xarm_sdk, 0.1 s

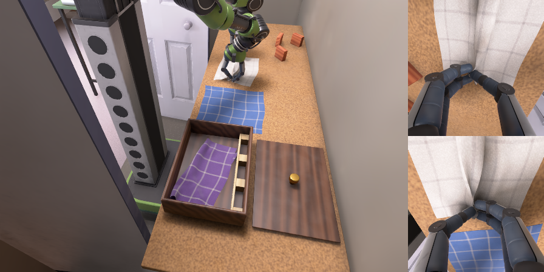R 295 158 836, 0 0 -100, 100 -3 0, 0, tips 0 -8 141, 12 6 144, -12 6 144. L 307 348 865, 20 -1 -98, -98 3 -20, 0, tips 0 -2 142, 12 -15 144, -12 -12 146. Base. Camera 354 -759 1451, -14 66 -74, 98 20 0
right.set_servo_cartesian([295.1, 158.1, 835.7, 180.0, 0.0, 88.4])
right.set_gripper_position(0)
right.move_thumb(0.0, -8.1, 141.4)
right.move_index(11.5, 6.1, 143.8)
right.move_middle(-11.5, 5.9, 143.6)
left.set_servo_cartesian([306.9, 348.4, 865.0, -168.6, 0.0, -91.8])
left.set_gripper_position(0)
left.move_thumb(0.0, -2.1, 142.2)
left.move_index(11.5, -14.7, 144.0)
left.move_middle(-11.5, -12.1, 146.2)
base.move(0.0, 0.0, 0.0)

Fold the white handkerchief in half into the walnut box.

right.set_servo_cartesian([292.0, 158.1, 835.3, 180.0, -0.1, 88.4])
right.move_thumb(0.0, -2.6, 139.6)
right.move_index(11.5, 0.7, 142.2)
right.move_middle(-11.5, 1.1, 142.4)
left.set_servo_cartesian([306.7, 348.4, 865.0, -168.5, 0.0, -91.8])
left.move_thumb(0.0, -9.7, 138.2)
left.move_index(11.5, -12.9, 142.8)
left.move_middle(-11.5, 0.2, 141.3)
base.move(0.1, 0.0, 0.0)
